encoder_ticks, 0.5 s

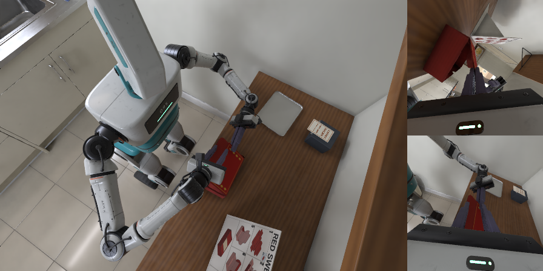R joints 66 45 -54 119 -77 62 -35, 398 5 990, 3 82 -58, 98 10 18, 36. L joints 21 49 -30 105 -50 54 -126, 436 72 905, 12 -99 -10, 67 0 74, 3. Torso joints 278. Base. Camera 446 -281 1785, -16 36 -92, 87 50 4
2798,2564,1436,3401,1172,2759,1651,36,2282,2600,1709,3238,1480,2662,616,3,278,0,0,2048

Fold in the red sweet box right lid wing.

3046,2489,1370,3502,1169,3073,1584,0,2340,2605,1676,3214,1493,2673,741,0,278,0,0,2048
